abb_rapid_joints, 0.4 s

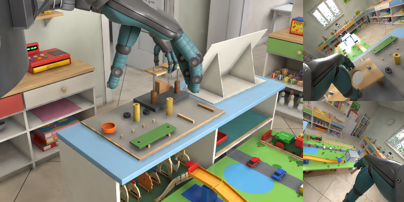R joints 36 124 -13 133 109 -58 34, 388 -361 485, 0 0 -100, 100 0 0, 96, tips 15 -12 123, 21 106 124, 4 106 125, -13 107 122. L joints 49 81 -62 83 119 -54 -64, 506 506 178, 1 2 -100, -64 76 1, 66, tips 15 -6 124, 24 -86 125, 6 -86 125, -10 -43 56. Torso joints 487. Base. Camera 351 -829 682, 7 89 -44, 100 -7 1
T_ROB_R: MoveAbsJ [35.7,123.7,-12.7,132.7,108.5,-58.2,33.9], vmax, fine, tool0;
T_ROB_R: g_MoveTo 96.0;
T_ROB_R: Set_thumb [14.9,-12.0,123.1];
T_ROB_R: Set_index [21.1,105.6,124.2];
T_ROB_R: Set_middle [4.0,106.3,125.3];
T_ROB_R: Set_ring [-12.5,106.7,121.6];
T_ROB_L: MoveAbsJ [48.8,81.2,-62.5,82.6,118.8,-54.4,-64.1], vmax, fine, tool0;
T_ROB_L: g_MoveTo 65.7;
T_ROB_L: Set_thumb [14.8,-5.6,124.5];
T_ROB_L: Set_index [24.1,-86.1,125.1];
T_ROB_L: Set_middle [6.1,-86.4,125.2];
T_ROB_L: Set_ring [-9.9,-42.5,55.7];
Set_torso [487.1];
Set_base [0.0,0.0,0.0];

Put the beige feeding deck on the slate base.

T_ROB_R: MoveAbsJ [35.8,123.7,-12.8,132.7,108.5,-58.2,33.8], vmax, fine, tool0;
T_ROB_L: MoveAbsJ [47.1,80.0,-62.9,81.4,119.3,-52.7,-65.8], vmax, fine, tool0;
T_ROB_L: g_MoveTo 51.3;
T_ROB_L: Set_thumb [17.2,-43.7,117.6];
T_ROB_L: Set_index [22.7,-65.8,123.2];
T_ROB_L: Set_middle [5.5,-68.0,121.9];
T_ROB_L: Set_ring [-9.9,-42.6,55.6];
